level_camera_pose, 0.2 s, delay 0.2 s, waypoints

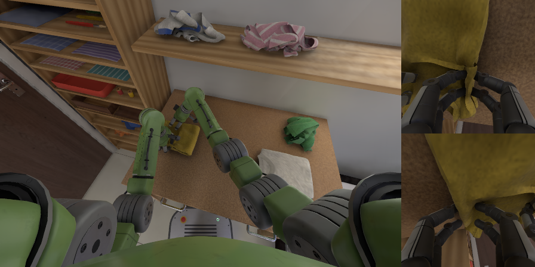R -147 672 499, -48 87 6, -32 -11 -94, 24, tips 19 -20 147, 18 20 146, -18 20 146, -18 -20 147. L -175 679 363, 3 99 11, -27 11 -96, 1, tips 19 9 141, 18 -8 140, -18 -9 141, -18 10 141. Base. Head 0 57. Camera 1500, 0 84 54, 100 0 0
R463668375452587506468489406024t500500500i500500500m500500500r500500500 L456670341503599511473511404001t500500500i500500500m500500500r500500500 B500500500 E500500

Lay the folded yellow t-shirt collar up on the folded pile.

R463668374452587507468489406014t500505500i500495501m500496500r500505500 L456670342503599510473511404000t500484494i500523489m500525487r500473487 B501500500 E500498
